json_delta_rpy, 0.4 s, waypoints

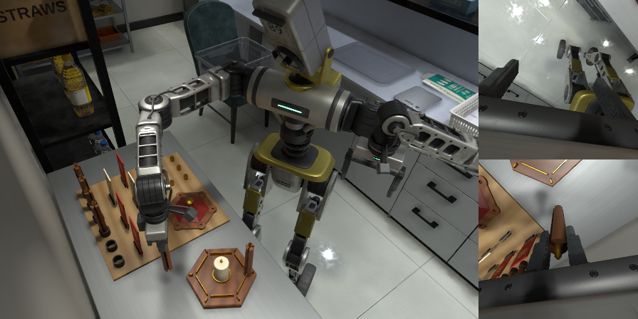R 566 -140 227, 0 0 -100, 80 60 0, 23. L 220 271 354, 0 0 -100, 0 -100 0, 110. Base. Camera 925 259 1010, -65 -33 -69, -48 88 3

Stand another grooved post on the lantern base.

{"right": {"position": {"x": -33.7, "y": 143.7, "z": -15.5}, "rotation": {"roll": 0.2, "pitch": 0.0, "yaw": 12.1}, "grip": 0.00}, "left": {"position": {"x": -0.3, "y": -0.1, "z": -0.2}}, "base": {"forward": -0.1, "left": 0.0, "turn_left": 0.0}}
